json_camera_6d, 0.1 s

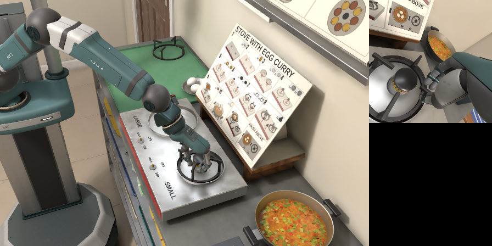R 32 119 1061, -1 77 64, 90 29 -33, 16, tips 15 31 124, 21 63 125, 4 62 125. Base. Camera 887, 0 -77 -63
{"arm": {"position": [0.032, 0.119, 1.061], "rotation": [0.443, -0.570, 0.692, 0.897, 0.292, -0.333], "gripper": 0.016, "thumb": [0.015, 0.031, 0.124], "index": [0.021, 0.063, 0.125], "middle": [0.004, 0.062, 0.125]}, "base": [0.000, 0.000, 0.000]}

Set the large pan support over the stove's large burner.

{"arm": {"position": [0.031, 0.104, 1.049], "rotation": [0.443, -0.570, 0.692, 0.897, 0.292, -0.333], "gripper": 0.017, "thumb": [0.015, 0.031, 0.124], "index": [0.021, 0.063, 0.125], "middle": [0.004, 0.062, 0.125]}, "base": [0.000, 0.000, 0.000]}
